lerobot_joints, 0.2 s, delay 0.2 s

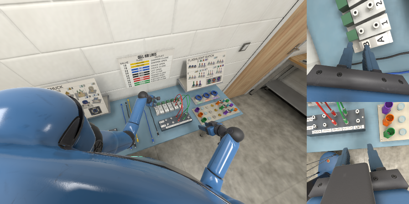R joints 13 -2 116 30 -94 -51, 492 -201 1034, 41 41 -82, 71 -70 0, 45. L joints 8 11 87 19 -76 89, 593 213 947, 41 -27 -87, -91 -18 -37, 26. Torso joints 818. Base. Head 22 55. Camera 97 27 1733, 53 21 -82, 37 -93 0
{"right_j1.pos": 13.4, "right_j2.pos": -1.8, "right_j3.pos": 116.3, "right_j4.pos": 29.6, "right_j5.pos": -93.8, "right_j6.pos": -51.1, "right_grip.pos": 48, "left_j1.pos": 7.7, "left_j2.pos": 11.2, "left_j3.pos": 87.0, "left_j4.pos": 19.2, "left_j5.pos": -76.1, "left_j6.pos": 88.6, "left_grip.pos": 28, "t1.pos": 818.2, "forward.pos": 0.0, "left.pos": 0.0, "turn_left.pos": 0.0, "pan.pos": 22.0, "tilt.pos": 55.0}

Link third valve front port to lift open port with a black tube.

{"right_j1.pos": 13.3, "right_j2.pos": -1.8, "right_j3.pos": 116.3, "right_j4.pos": 29.5, "right_j5.pos": -93.7, "right_j6.pos": -51.0, "right_grip.pos": 48, "left_j1.pos": 10.9, "left_j2.pos": 8.3, "left_j3.pos": 91.4, "left_j4.pos": 10.2, "left_j5.pos": -76.8, "left_j6.pos": 73.9, "left_grip.pos": 28, "t1.pos": 818.2, "forward.pos": 0.1, "left.pos": -0.1, "turn_left.pos": 0.0, "pan.pos": 21.9, "tilt.pos": 55.0}
